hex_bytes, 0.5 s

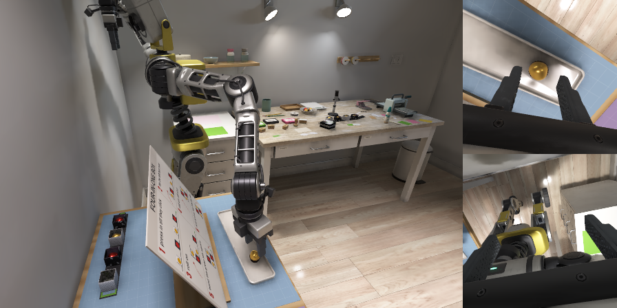R -510 62 1203, 0 100 0, -28 0 96, 110. L 61 531 505, 14 99 9, 55 0 -83, 46. Base. Camera 1372, 0 44 90, 100 1 0

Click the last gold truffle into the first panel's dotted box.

8008008008008008000007D37F58EB800800800944800800800
